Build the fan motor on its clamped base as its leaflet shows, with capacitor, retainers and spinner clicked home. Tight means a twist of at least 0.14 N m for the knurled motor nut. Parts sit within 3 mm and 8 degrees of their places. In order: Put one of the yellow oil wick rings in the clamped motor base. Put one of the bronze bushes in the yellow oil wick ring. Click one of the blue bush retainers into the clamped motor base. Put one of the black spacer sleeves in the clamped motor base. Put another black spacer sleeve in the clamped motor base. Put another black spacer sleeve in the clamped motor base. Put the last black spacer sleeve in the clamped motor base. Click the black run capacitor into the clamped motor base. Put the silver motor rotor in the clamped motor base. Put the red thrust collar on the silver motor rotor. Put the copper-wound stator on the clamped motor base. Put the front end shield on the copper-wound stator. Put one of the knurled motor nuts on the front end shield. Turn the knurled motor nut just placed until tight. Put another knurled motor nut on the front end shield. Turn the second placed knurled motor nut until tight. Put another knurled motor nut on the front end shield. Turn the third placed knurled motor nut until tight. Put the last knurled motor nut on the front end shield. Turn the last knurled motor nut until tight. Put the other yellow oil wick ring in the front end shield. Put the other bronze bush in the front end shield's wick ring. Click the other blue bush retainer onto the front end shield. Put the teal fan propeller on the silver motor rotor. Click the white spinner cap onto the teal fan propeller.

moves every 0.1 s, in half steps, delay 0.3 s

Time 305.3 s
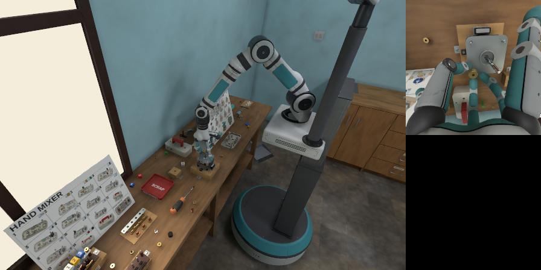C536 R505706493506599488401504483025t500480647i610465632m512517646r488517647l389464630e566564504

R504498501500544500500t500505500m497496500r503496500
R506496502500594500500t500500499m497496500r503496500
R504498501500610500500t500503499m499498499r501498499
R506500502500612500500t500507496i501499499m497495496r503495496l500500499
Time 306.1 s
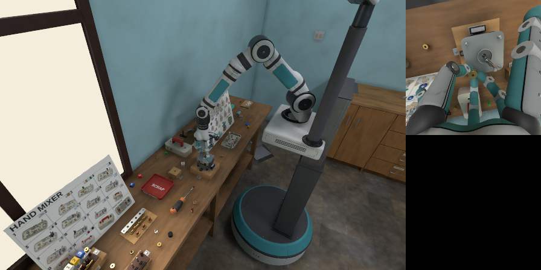C536 R505706493502599486402504518014t500485647i610464632m509511647r493514647l390464632e567564504

R506496500499556502500t500502499i502499498m499499499r500498499l498499498
R504496499500518500500t500499500i504499496m500501500r500501500l496499497
R504496501500466500500r499500500l498499499
R501498503500426500500t500499500m500500499r499500500l499500499
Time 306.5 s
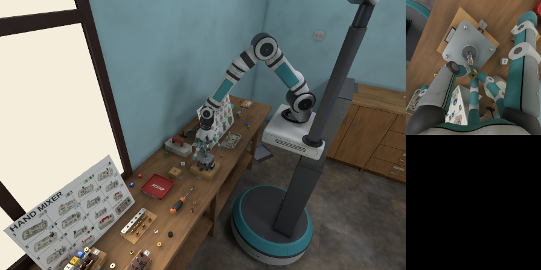C536 R505706493492599488435504576014t500486646i605466636m509511646r493514647l396466637e569562503

R501498503500408500500t500499499m501500499l499500499
R500498500500400500500t500496499m503502499r498503499
R500498500500394500500r498503500l500500501
R500498500500388500500
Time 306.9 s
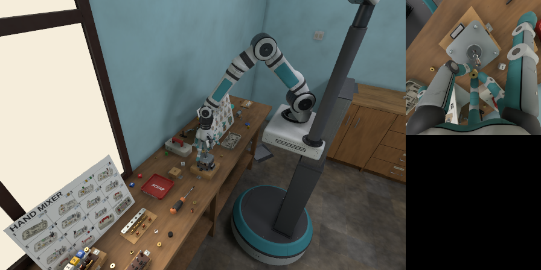C536 R505706493497599486414504551017t500484647i605466636m510514647r492515647l393465634e569562504

R501498498500386500500t500503501i508497493m498498501r501495500l496498496
R501498498500384500500r501494500
R503498499500426500500t500504501r502494500
R502498501500512500500t500505500m496496500r500498500
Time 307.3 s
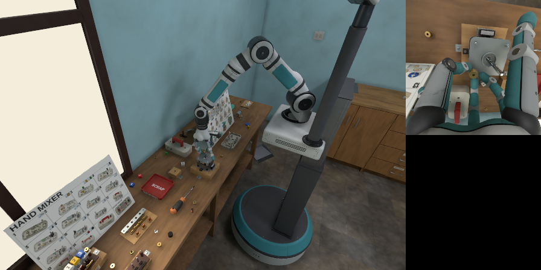C536 R505706493508599488405504470024t500480646i605466636m512515646r490518647l392465634e566565504

R503498503502578501500t500501500m496496500r500499499
R505498504502606501500t500500499m496495500
R506498502499612502500t500504498m497497498r503496498
R506498502499612502500t500509496i498501502m494495495r505493497l499500499
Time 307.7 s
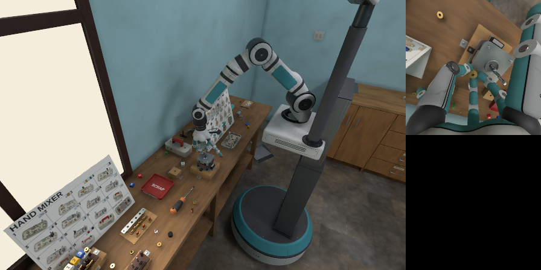C536 R504706493511599491415504448016t500484648i612463630m509512647r491514648l390464632e564567502

R506498502500608500500t500513494i495502505m492493493r507490495l503501502
R504498499500600500500i493503506m491492493r507490494l506502505
R504498499499592502500t500509495m492493494r506492495
R504498499499566502500t500504498i501500499m497497498r503497498l498500498
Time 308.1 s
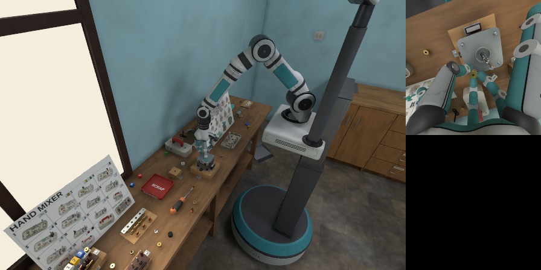C536 R505706493500599487405504530014t500486647i612463630m510511648r491513647l391464633e567564504

R504498501498536499500t500499500i505498496m501500500r500501500l494498495
R502498501500488500500m501500500
R502498501500438500500t500499500m500501500r499500500
R502498501500412500500t500499500m500501500r499501500
